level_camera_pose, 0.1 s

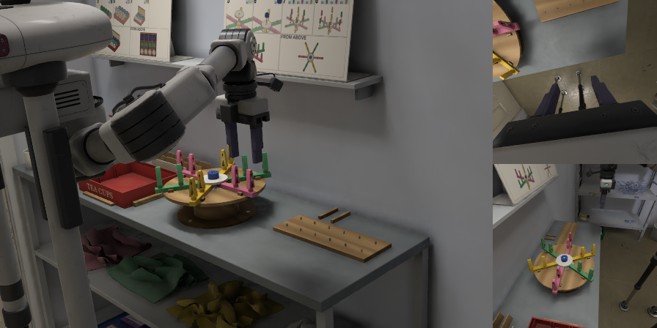R -30 390 1269, 0 100 0, 69 0 -72, 60. Base. Camera 642, -2 31 95, 100 7 0
R492597567500600500569500428060 B500500500

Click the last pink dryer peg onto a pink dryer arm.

done
